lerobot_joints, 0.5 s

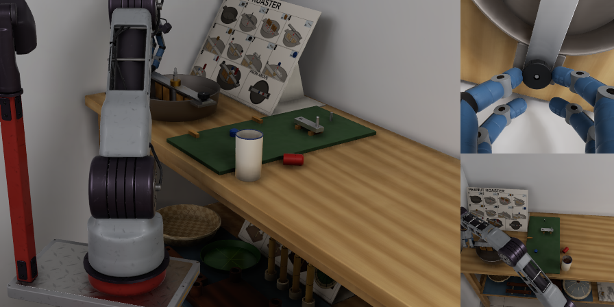R joints -17 41 54 3 82 -141, 986 211 87, 4 6 -100, -92 39 -2, 28, tips 18 -21 147, 18 23 147, -18 20 146, -18 -20 146. Torso joints 173. Camera -901 -531 656, 89 23 -38, 26 -97 2
{"j1.pos": -16.6, "j2.pos": 40.7, "j3.pos": 54.0, "j4.pos": 2.6, "j5.pos": 81.8, "j6.pos": -140.9, "grip.pos": 22, "thumb_x.pos": 18.2, "thumb_y.pos": -21.2, "thumb_z.pos": 147.0, "index_x.pos": 18.4, "index_y.pos": 22.7, "index_z.pos": 146.7, "middle_x.pos": -18.4, "middle_y.pos": 20.5, "middle_z.pos": 146.1, "ring_x.pos": -18.4, "ring_y.pos": -19.9, "ring_z.pos": 146.3, "t1.pos": 173.3}

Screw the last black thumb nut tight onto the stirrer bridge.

{"j1.pos": -16.6, "j2.pos": 40.8, "j3.pos": 53.9, "j4.pos": -1.3, "j5.pos": 80.7, "j6.pos": -74.9, "grip.pos": 6, "thumb_x.pos": 18.1, "thumb_y.pos": 7.0, "thumb_z.pos": 133.9, "index_x.pos": 18.4, "index_y.pos": -15.2, "index_z.pos": 128.2, "middle_x.pos": -18.4, "middle_y.pos": -13.3, "middle_z.pos": 130.1, "ring_x.pos": -18.4, "ring_y.pos": 13.3, "ring_z.pos": 129.9, "t1.pos": 173.3}
